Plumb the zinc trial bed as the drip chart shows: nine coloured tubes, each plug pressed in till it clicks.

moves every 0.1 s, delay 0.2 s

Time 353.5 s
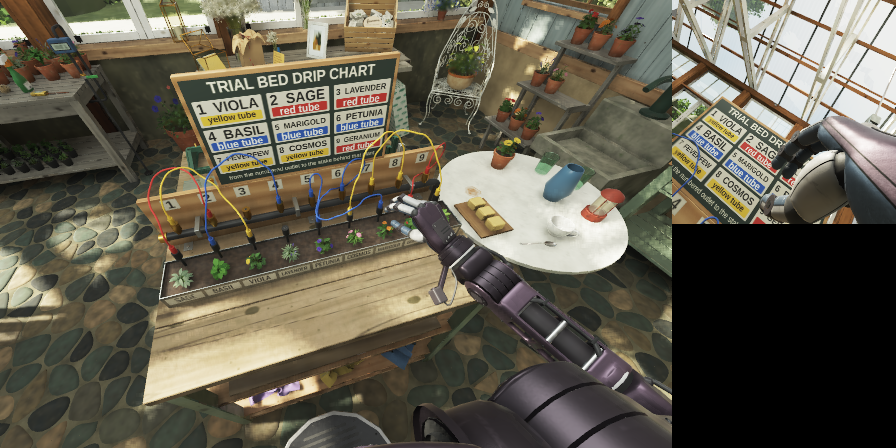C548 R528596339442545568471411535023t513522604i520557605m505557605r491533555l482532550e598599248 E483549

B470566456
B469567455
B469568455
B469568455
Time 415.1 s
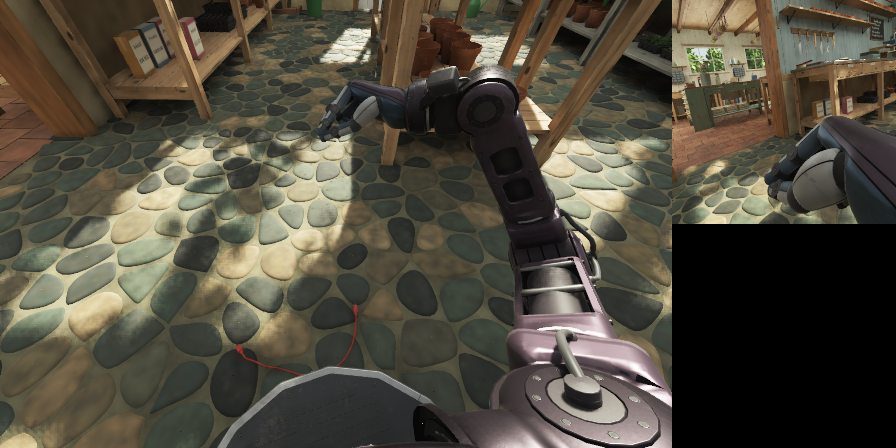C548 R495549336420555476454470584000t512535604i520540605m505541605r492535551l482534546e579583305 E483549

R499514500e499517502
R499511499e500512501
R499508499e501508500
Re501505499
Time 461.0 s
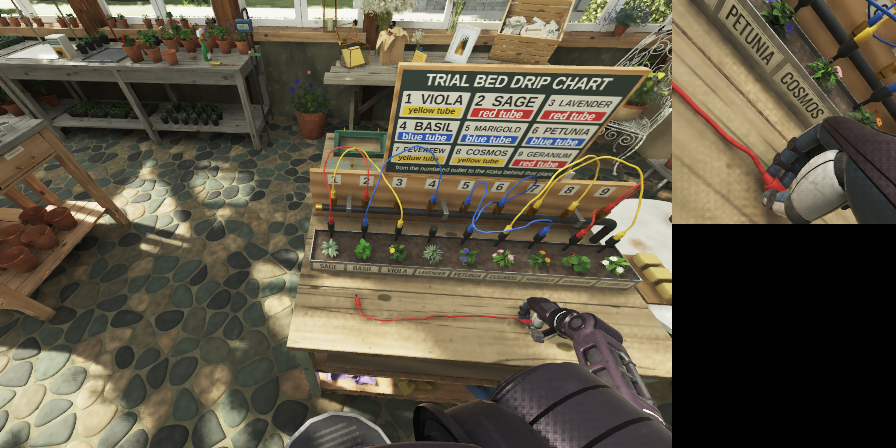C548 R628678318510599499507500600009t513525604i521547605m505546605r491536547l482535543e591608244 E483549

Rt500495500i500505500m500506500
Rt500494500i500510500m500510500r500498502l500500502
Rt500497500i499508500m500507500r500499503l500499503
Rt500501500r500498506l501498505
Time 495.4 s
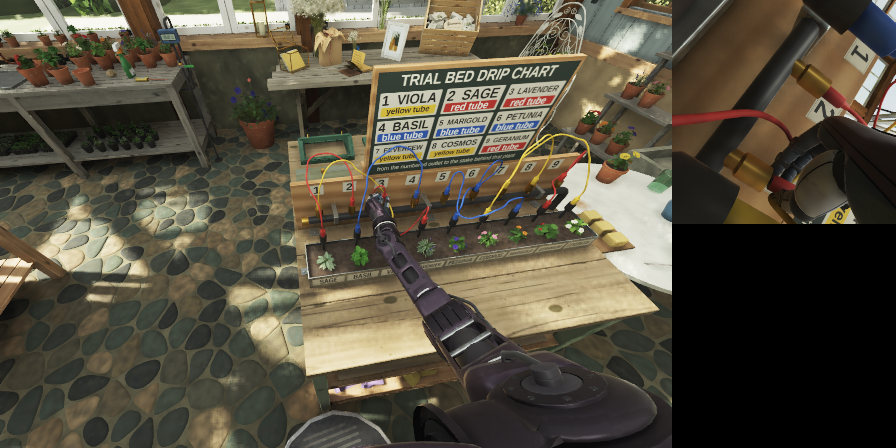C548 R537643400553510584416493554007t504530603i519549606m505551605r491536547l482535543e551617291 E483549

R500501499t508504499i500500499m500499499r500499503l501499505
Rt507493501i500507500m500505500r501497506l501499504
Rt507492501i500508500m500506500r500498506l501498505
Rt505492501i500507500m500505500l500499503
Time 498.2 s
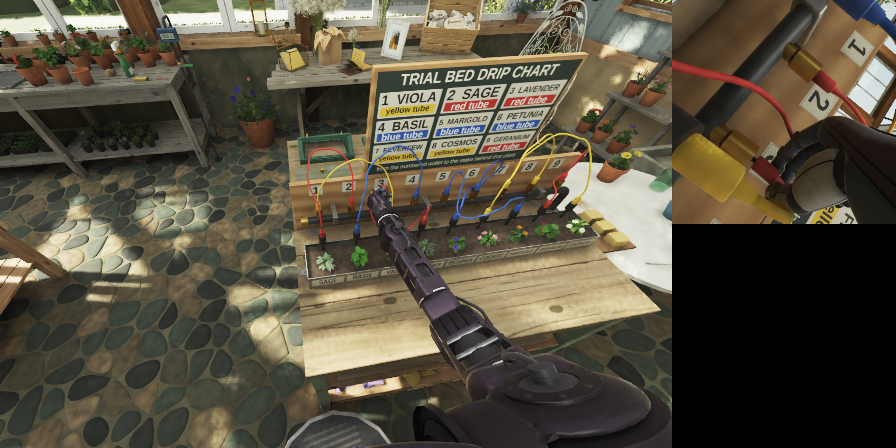C548 R538637399553511584415500553008t513532605i520556605m505549605r491534555l482533550e553618287 E483549

Rt501512495m499492496r500500497
R499501499t502514494i499494498m499491496l501500498
R499503499t502517493i499493498m499490496r500500498l501500498
R499505499m499490495r500500498l500500498
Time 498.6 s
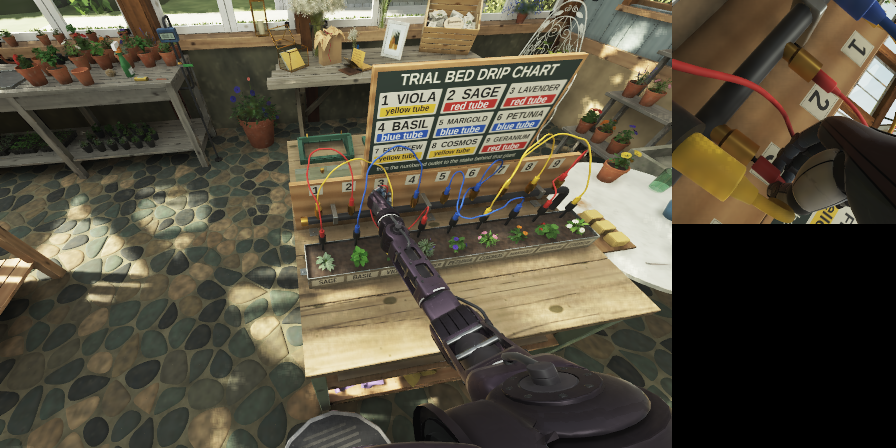C548 R538637399553511584415501553004t512534604i520554605m505547605r492534553l482533548e553618287 E483549

R499507498t503518492i499492498m500489495r500500498l500500498
R499508499t504521490i499490497m500488494r500500498l500500498
R499509499t505523489i499489496m499487493r500500498
R499510499r500501498l500501499
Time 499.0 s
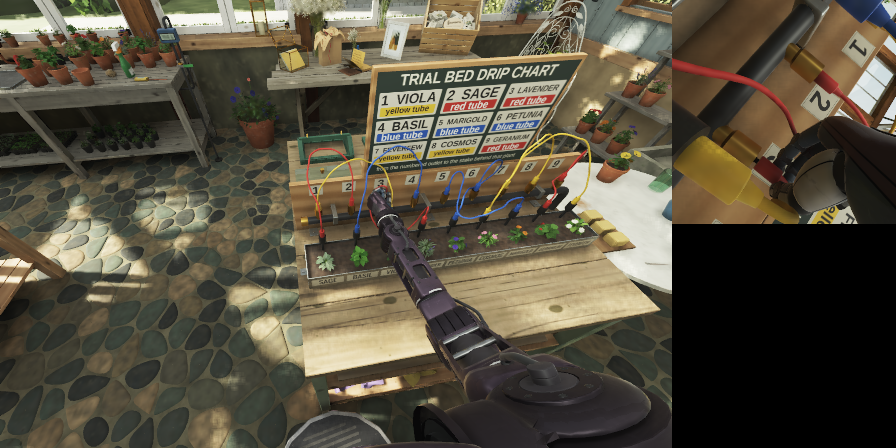C548 R538637400553510584415500553002t511535603i519553605m504546605r492533551l483533546e551618288 E483549

R499511499i499489496l500501499
R499513498i499489496
R499514497
R499514497498500500500
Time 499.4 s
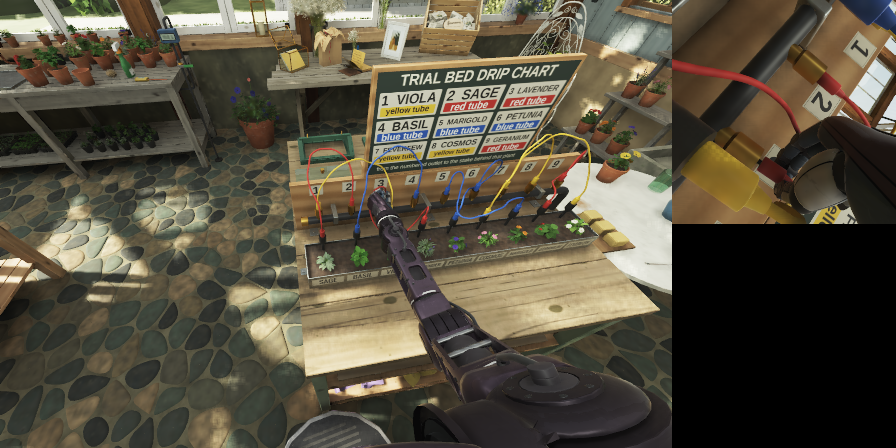C548 R538638401553509584415499553000t508538602i519553604m507544605r492534549l482534544e548619288 E483549

Rr500501499l500501499
hold
hold
R499508498e510499499
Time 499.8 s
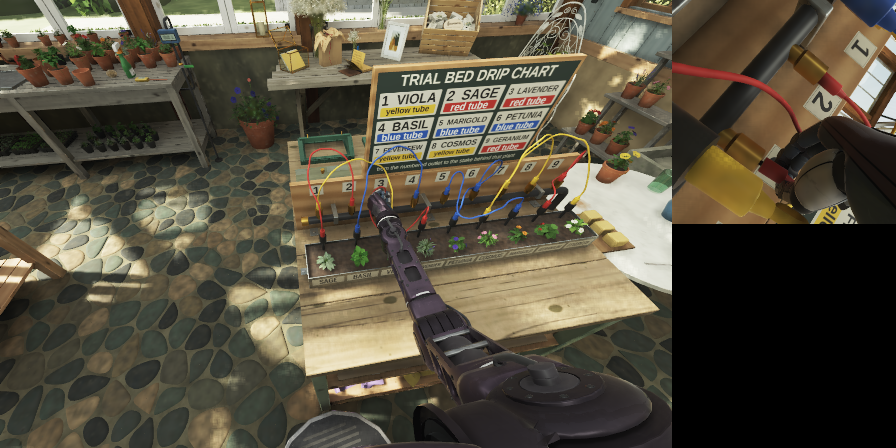C548 R539639401553509584415499553000t506538602i519552604m507543604r492534548l482534544e546620288 E483549

R499505498e518497501
R500504499i499489496r500501499e516496501
R501503499
hold
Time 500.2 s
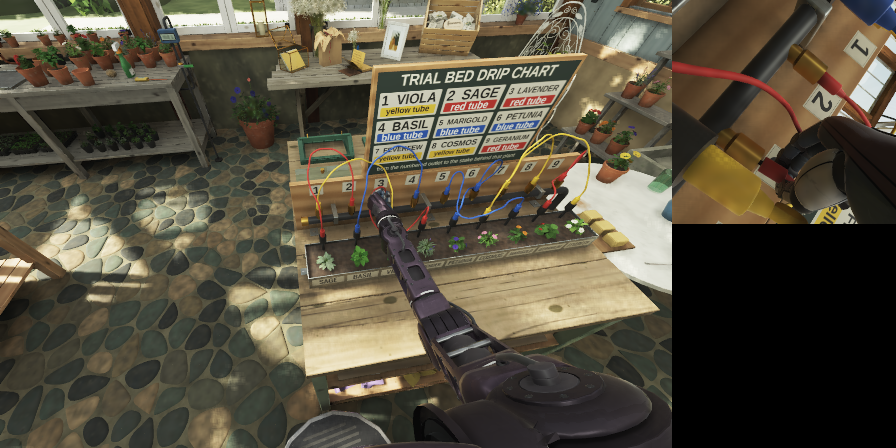C548 R538638401553510584415499553000t507539602i519552604m507543605r492535547l482535543e549619288 E483549

R500504499
Rm497488493
hold
hold
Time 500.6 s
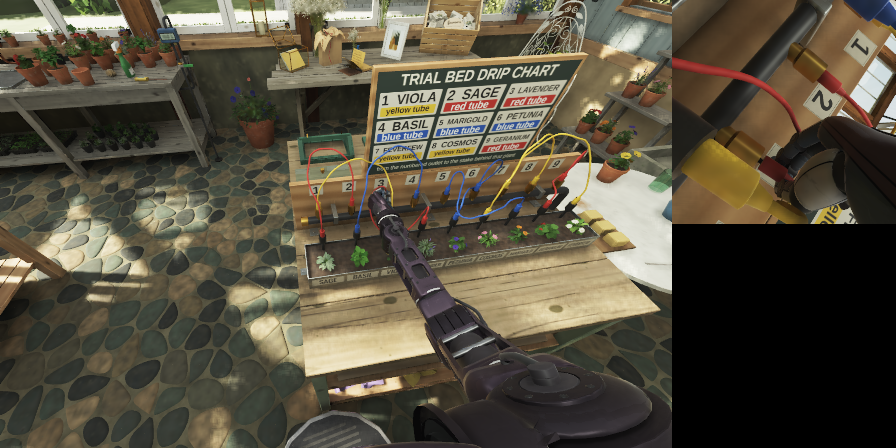C548 R539638400553510584415499553000t508539602i520553604m507544605r492536547l482535543e551618288 E483549

R501503499m499486492
R503503499
hold
hold
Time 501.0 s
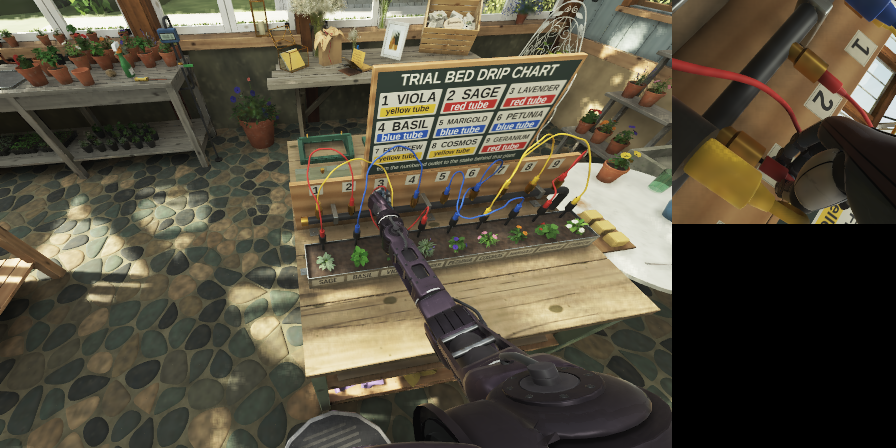C548 R539638400553510584415499553000t507539602i520553604m505545606r492536547l482535543e551618288 E483549

R501505498
R501507498
R501509498
R500510498e498501499
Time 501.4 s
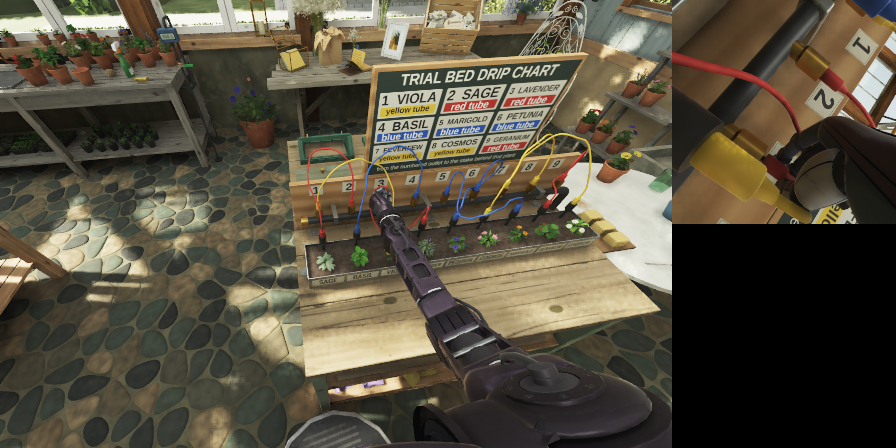C548 R539638400553510584415499553000t508540602i520553605m504545606r492536547l482535543e551618288 E483549

R500512498e502500500
R500512498e504499500
R500512498
hold
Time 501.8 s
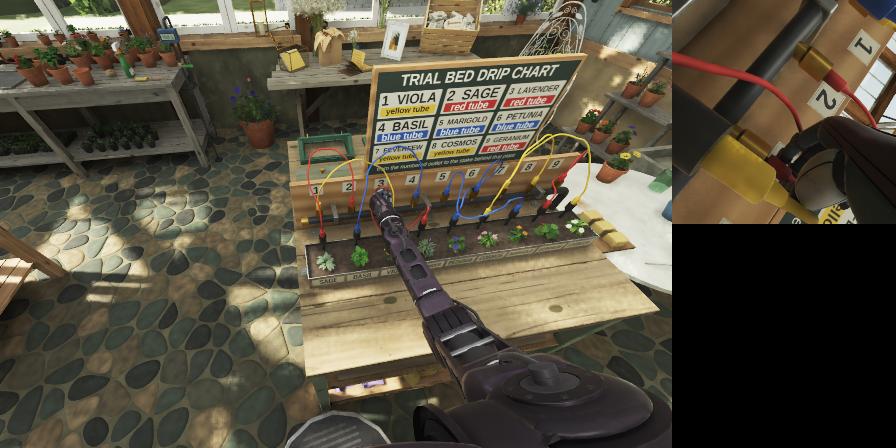C548 R540639401553510584415499553000t506540601i519553605m504545606r492536547l482535543e551618289 E483549

hold
R499510497
hold
hold
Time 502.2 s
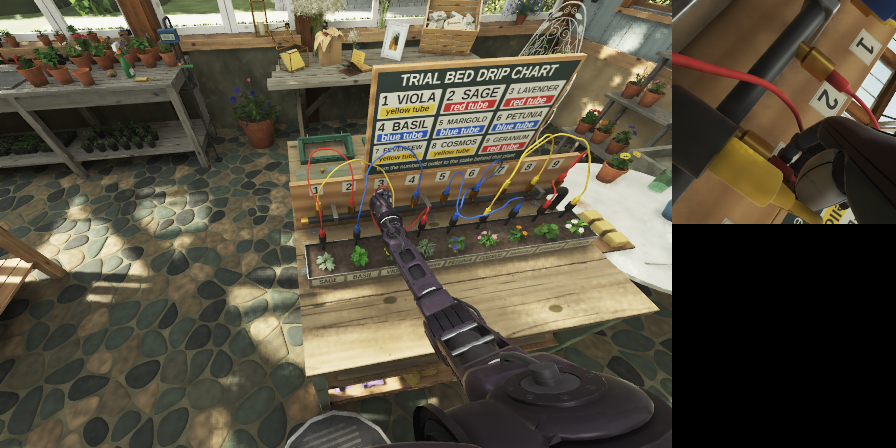C548 R540640401553509584415499553000t505540601i519553605m504545606r492536547l482535543e551618290 E483549

hold
R499511497
R499512497
R499514498
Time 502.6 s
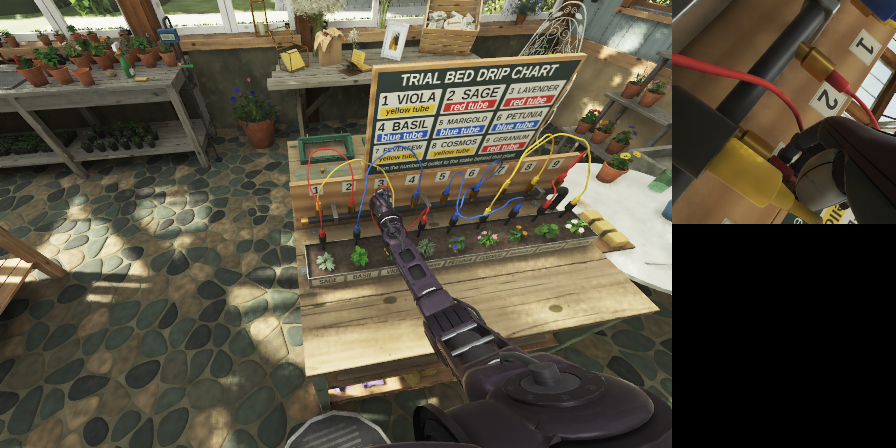C548 R540640401553509584415499553000t505540601i519553605m504545606r492536547l482535543e551618289 E483549

R499512498
hold
hold
hold
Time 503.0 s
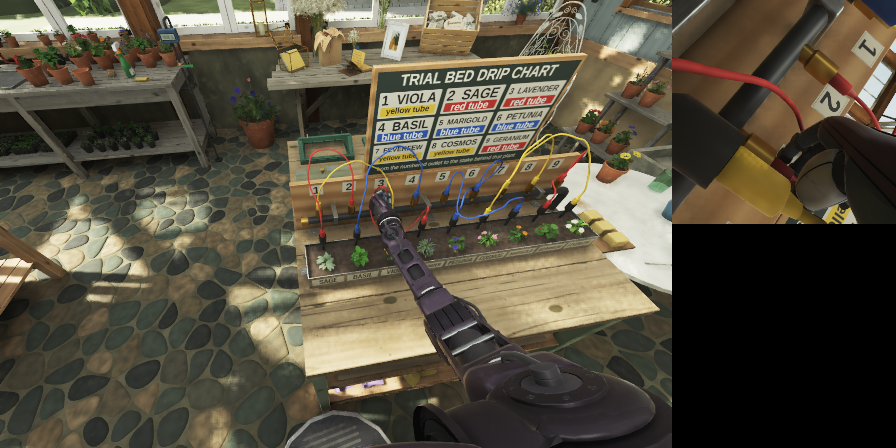C548 R540641401553509584415499553000t504540601i519553605m504546606r492536547l482535543e551617290 E483549

hold
R497506498
R496501498e496504495
R496501498t510510496i499491498m501491494r500499501l500500501
Rt508496501i500497499m501501497r500499505l501499504
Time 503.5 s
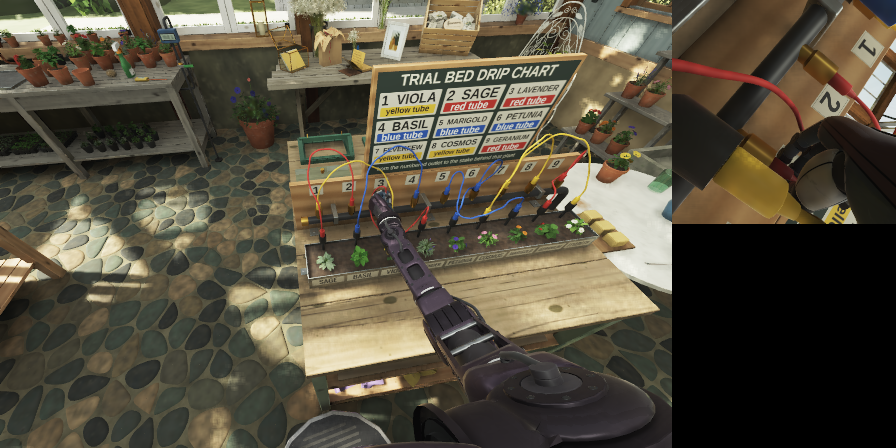C548 R539640401553510584415499553000t505540601i520553605m504545606r492536547l482535543e551617290 E483549

R497502497t506485503i500502501m501509499r500497506l501497505
Rt507484503m500509500r500499506l500499505
Rt505486502i500502500m500509501l500500503
Rt503491501i500501500m500505500r500500503l500500502
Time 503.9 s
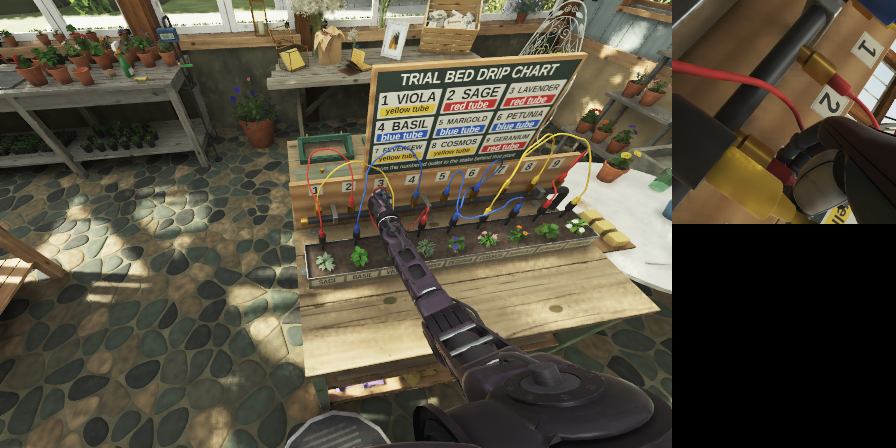C548 R539640401553510584415500553004t509534603i520554605m505548604r492534551l482533546e550618289 E483549

Rt502494500
R498498498t501494500i500502500m500505500l500500501
R495496491t500498500
R491494482t499502500i500501500m501504500
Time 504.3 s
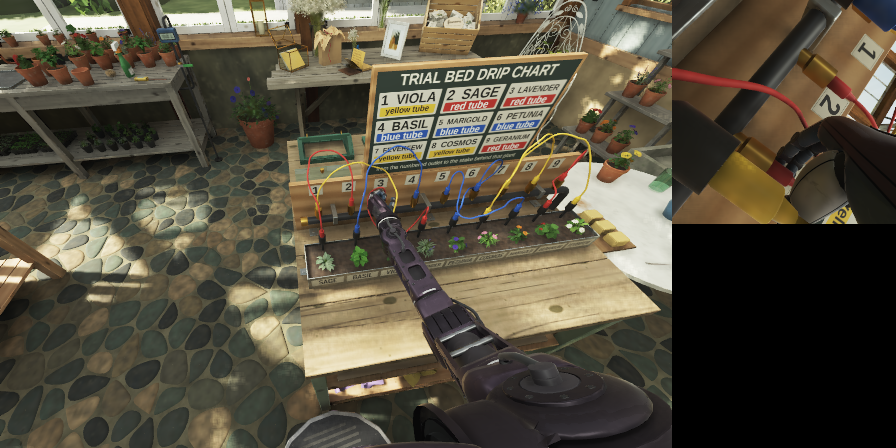C548 R539641400553511584415500553024t514519605i520556606m505556605r492533556l482533550e550618288 E483549

R490492471t498504500m501502500
R493490464m501500500
R497491457t499502500m500497500
R500492452
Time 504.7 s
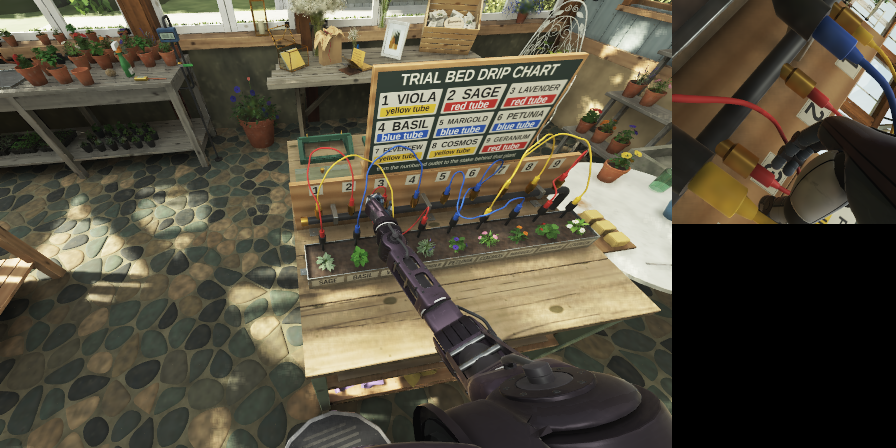C548 R536639394553511584415500553026t513520605i520558606m506560605r492533556l482533550e555620283 E483549

R503494449
R505496446t500493500i500506500m499505500
R507500445t499479500i500518500m500518500
R508503445t500476500i500522500m500522500
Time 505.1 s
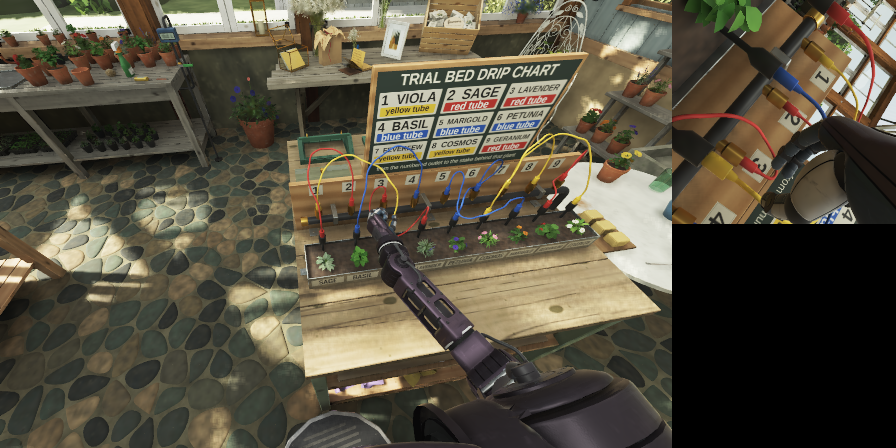C548 R536636374552511584415500553022t513523604i520558606m506558605r492533556l482533550e566621270 E483549

R509507446
R508509448
R507511454t500498500
R506511462e500496460
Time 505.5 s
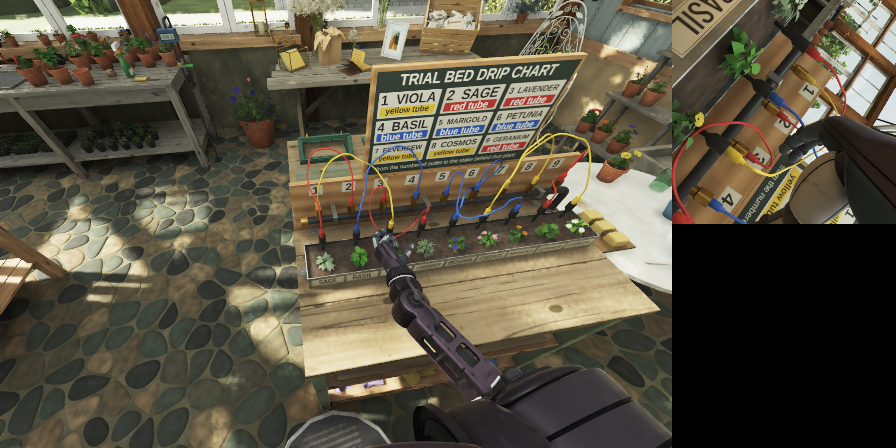C548 R540638352552511584415500553068t513499605i520580606m506580605r492533556l482533550e572622251 E483549

R504509472e499496471
R503507481
R501504490
hold
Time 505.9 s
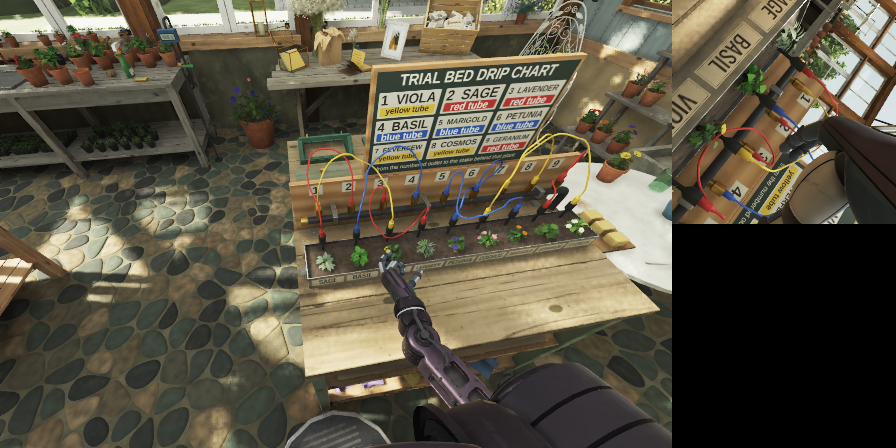C548 R542641338553511584415500553070t512498605i520581606m506581605r492533556l482533550e573620235 E483549

hold
hold
hold
hold
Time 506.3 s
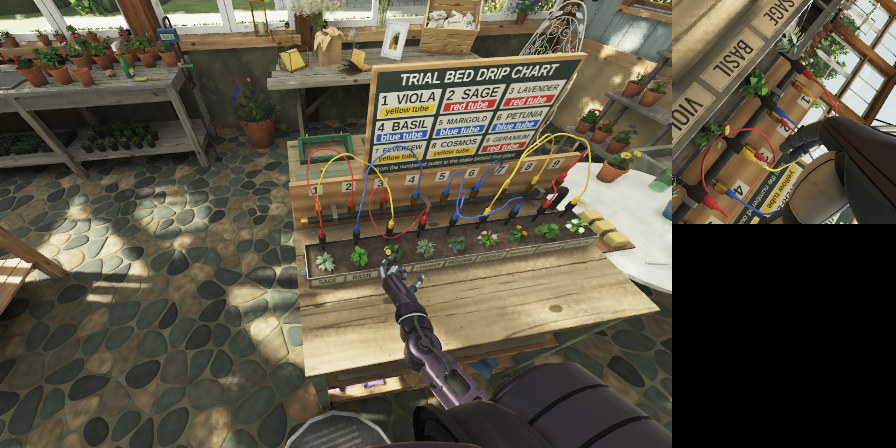C548 R543642336553511584415500553070t512498605i520581606m506581605r492533556l482533550e572620232 E483549

hold
hold
hold
hold
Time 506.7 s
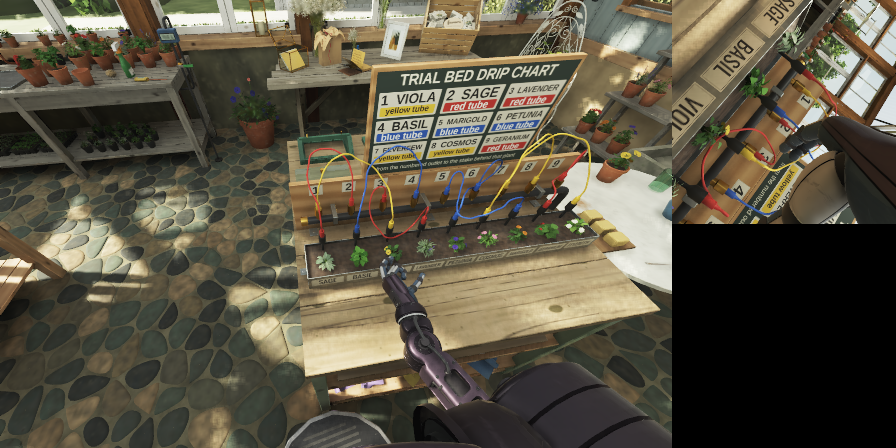C548 R543642336553511584415500553070t512498605i520581606m506581605r492533556l482533550e572620232 E483549

hold
hold
hold
hold
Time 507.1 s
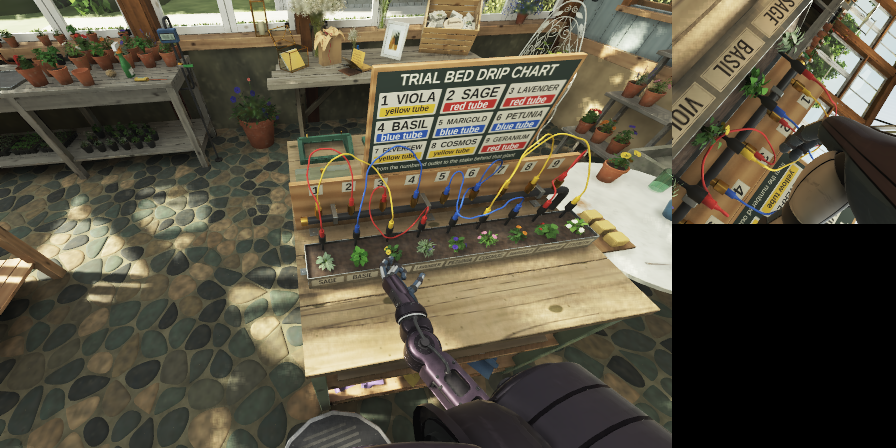C548 R543642336553511584415500553070t512498605i520581606m506581605r492533556l482533550e572620232 E483549

done
